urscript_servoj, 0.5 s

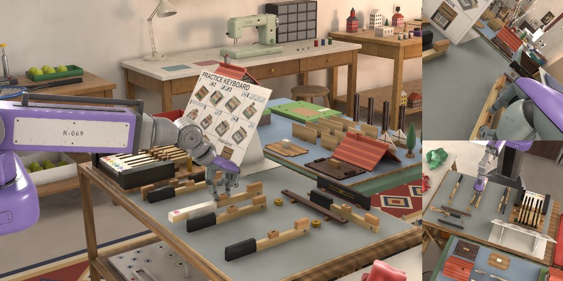R joints 2 79 15 7 -42 -12, 644 5 68, 0 -1 -100, 99 10 0, 5, tips 15 28 122, 16 64 123, 6 33 78, -8 30 71, -16 30 62. Torso joints 687. Base. Camera -21 -1326 714, 41 86 -31, 90 -44 -4
servoj([0.0427, 1.3716, 0.015, 0.1245, -0.7366, -0.2131])
rq_move(241)
set_thumb([0.015, 0.028, 0.122])
set_index([0.016, 0.064, 0.123])
set_middle([0.006, 0.033, 0.078])
set_ring([-0.008, 0.030, 0.071])
set_little([-0.016, 0.030, 0.062])
set_torso([0.687])
set_base([0.000, 0.000, 0.0000])

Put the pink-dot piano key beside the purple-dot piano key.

servoj([0.0428, 1.4571, 0.008, 0.1147, -0.8215, -0.1990])
rq_move(255)
set_thumb([0.016, 0.041, 0.118])
set_index([0.017, 0.053, 0.121])
set_middle([0.007, 0.032, 0.071])
set_ring([-0.008, 0.029, 0.064])
set_little([-0.016, 0.031, 0.058])
